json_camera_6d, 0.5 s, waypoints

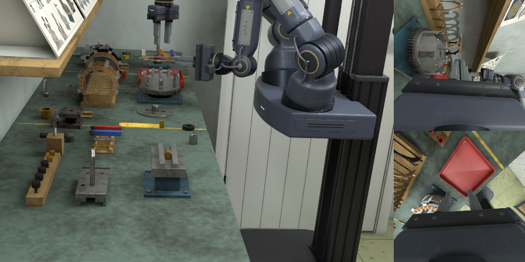R -120 -313 1942, -7 94 33, 64 -21 74, 40. L -65 -225 1785, -94 -12 33, 4 -97 -24, 2. Base. Camera 507, 7 -94 -33
{"right": {"position": [-0.120, -0.313, 1.942], "rotation": [-0.768, -0.261, 0.585, 0.636, -0.214, 0.741], "gripper": 0.040}, "left": {"position": [-0.065, -0.225, 1.785], "rotation": [-0.352, 0.209, -0.913, 0.039, -0.971, -0.237], "gripper": 0.002}, "base": [0.000, 0.000, 0.000]}

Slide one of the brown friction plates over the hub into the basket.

{"right": {"position": [-0.114, -0.272, 1.822], "rotation": [-0.769, -0.261, 0.584, 0.636, -0.213, 0.742], "gripper": 0.040}, "left": {"position": [-0.058, -0.214, 1.779], "rotation": [-0.296, 0.288, -0.911, 0.065, -0.945, -0.320], "gripper": 0.000}, "base": [0.000, 0.000, 0.000]}
